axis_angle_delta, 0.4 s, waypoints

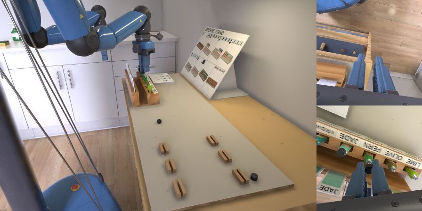R 471 -45 125, 0 0 -100, 18 -98 0, 15. L 404 265 134, 0 -1 -100, 37 93 -1, 19. Base. Camera -3 -861 387, 50 75 -43, 83 -56 -3

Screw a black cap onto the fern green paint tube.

right position: 0.0 0.1 -1.7; gripper: 0.0
left position: 0.0 0.0 0.0
base: 0.0 0.0 0.0
